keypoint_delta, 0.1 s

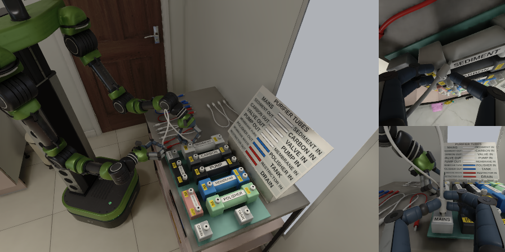R -112 784 667, 92 -2 40, 39 -9 -91, 4, tips 0 -9 124, 12 11 130, -12 12 131. L 10 823 721, 16 86 -49, 98 -21 -5, 26, tips 0 22 130, 12 -22 131, -12 -21 131. Base. Camera 1757, 1 70 72, 100 -1 0

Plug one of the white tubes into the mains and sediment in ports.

R500500500502499496498500504t500519486i500481487m500480487 L500500500495501500504499500t500500500i500500500m500500500 B500500500
